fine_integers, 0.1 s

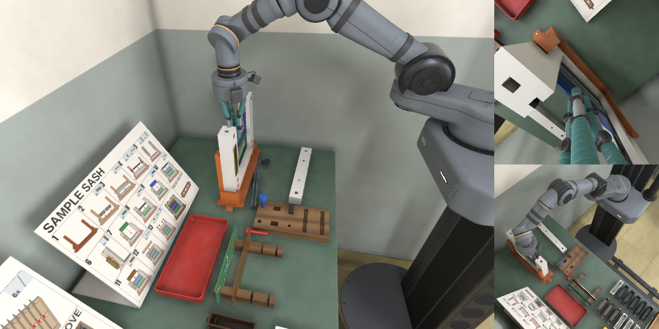R 651 -148 963, -1 -1 -100, 100 -6 -1, 9. Base. Camera 478 600 1468, 14 -76 -64, -99 -15 -3
65051,-14840,96317,22881,21459,-233,903,0,0,0

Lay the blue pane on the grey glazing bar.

65351,-14869,95917,22921,21489,-169,0,0,9,3
